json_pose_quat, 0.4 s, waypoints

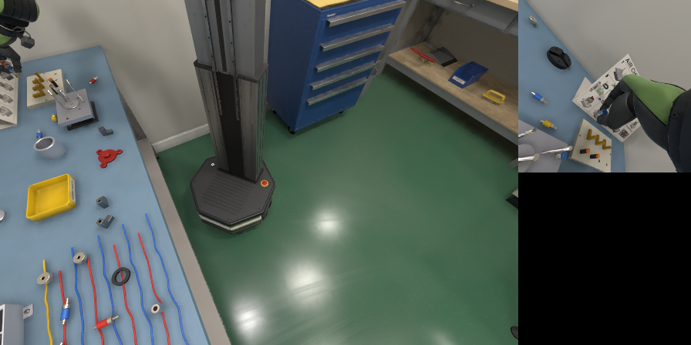R 292 -524 1032, -10 -40 -91, 75 -63 19, 1, tips 16 35 124, 18 58 126, 7 45 63, -10 43 56. Base. Camera 581 390 1417, -52 -19 -83, -38 92 2
{"arm": {"position": [0.292, -0.524, 1.032], "rotation": [0.164, 0.894, 0.397, -0.131], "gripper": 0.001, "thumb": [0.016, 0.035, 0.124], "index": [0.018, 0.058, 0.126], "middle": [0.007, 0.045, 0.063], "ring": [-0.010, 0.043, 0.056]}, "base": [0.000, 0.000, 0.000]}

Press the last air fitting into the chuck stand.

{"arm": {"position": [0.305, -0.434, 1.022], "rotation": [0.104, 0.850, 0.506, -0.103], "gripper": 0.000, "thumb": [0.020, 0.054, 0.118], "index": [0.019, 0.040, 0.119]}, "base": [0.000, 0.000, 0.001]}
